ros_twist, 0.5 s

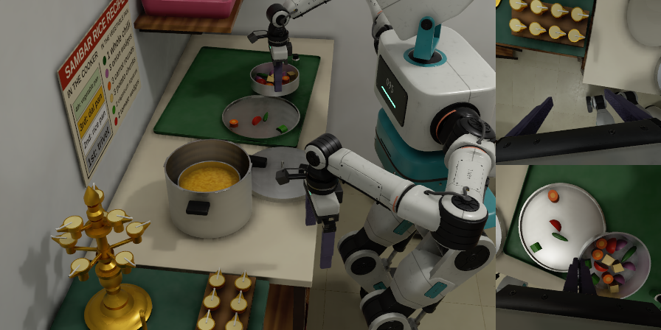R 325 -522 87, 0 0 -100, -7 -100 0, 3. L 390 275 158, 0 0 -100, 0 -100 0, 128. Base. Camera 684 1256 1190, -11 -78 -62, -99 16 -3

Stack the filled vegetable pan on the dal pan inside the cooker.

right_twist: {linear: {x: 0.056, y: 0.142, z: 0.029}, angular: {x: 0.00, y: 0.00, z: 0.28}}
right_gripper: {position: 0.000}
left_twist: {linear: {x: 0.000, y: 0.000, z: 0.000}, angular: {x: 0.00, y: 0.00, z: 0.00}}
left_gripper: {position: 0.128}
cmd_vel: {linear: {x: 0.000, y: 0.000}, angular: {z: 0.000}}
